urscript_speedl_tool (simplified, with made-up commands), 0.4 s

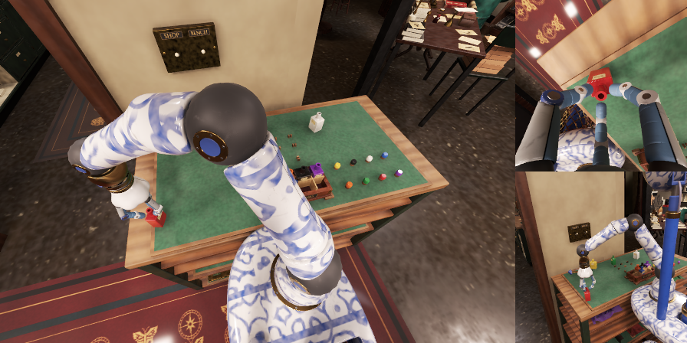R -325 559 252, -1 100 -1, 73 1 68, 28, tips 0 -22 147, 19 11 147, -19 11 146. Base. Head -15 55. Camera 662, 0 82 57, 100 0 0

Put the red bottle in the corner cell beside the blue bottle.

speedl(in_tool([0.000, 0.000, 0.018, 0.00, 0.00, 0.00]), a=5)
rq_move(205)
set_thumb([0.000, 0.006, 0.000])
set_index([-0.005, -0.002, 0.000])
set_middle([0.001, -0.001, 0.000])
set_base([0.000, 0.000, 0.000])
set_head([0.00, 0.00])
